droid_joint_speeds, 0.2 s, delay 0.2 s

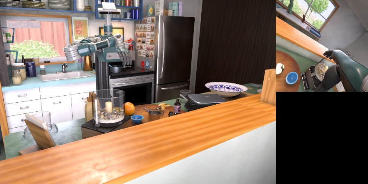R joints 81 43 -71 127 36 -104 83, 536 -103 390, 30 -7 -95, 92 -23 30, 96, tips 15 -21 118, 21 115 119, 4 115 120, -12 116 116, -28 111 98. Torso joints 915. Base. Camera 1751 -808 612, -81 53 -27, 54 84 1

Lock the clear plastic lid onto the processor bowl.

[0.00, -0.01, 0.00, -0.01, 0.00, 0.00, 0.00, 0.00, 0.000, 0.000, 0.000, 0.000, 0.000, 0.000, 0.000, 0.000, 0.000, 0.000, 0.000, 0.000, 0.000, 0.000, 0.000, 0.000, -0.023, -0.168, 0.17]
